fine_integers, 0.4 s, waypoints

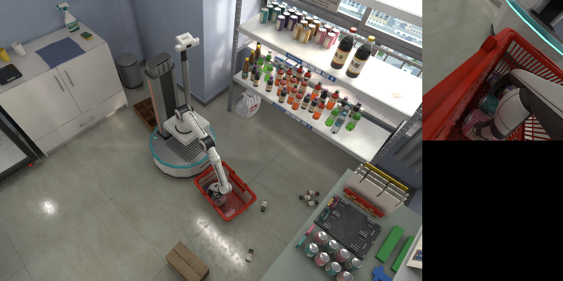R 569 -145 75, 15 -4 -99, -98 11 -15, 89, tips 35 5 176, 35 114 178, 9 115 177, -14 58 89, -31 57 81. Base. Camera 1250 -913 2333, -41 43 -81, 72 70 1
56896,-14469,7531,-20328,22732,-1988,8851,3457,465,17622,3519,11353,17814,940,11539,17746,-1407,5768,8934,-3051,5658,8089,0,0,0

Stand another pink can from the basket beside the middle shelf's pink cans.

55858,-13679,6055,-20763,22782,-926,8327,2204,1461,17718,3385,11898,17816,939,11931,17848,-1398,5746,9355,-2987,5561,8445,0,-15,-1
